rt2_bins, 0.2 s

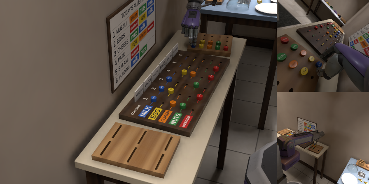R 623 42 50, 0 0 -100, -12 99 1, 35, tips 15 23 122, 23 73 123, 7 73 122, -9 31 78, -19 33 70. Base. Camera 277 1533 742, 32 -78 -54, -93 -37 -2

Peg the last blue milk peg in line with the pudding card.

0 128 127 121 127 128 128 179 128 130 128 128 126 128 128 127 128 128 128 128 128 128 128 128 128 128
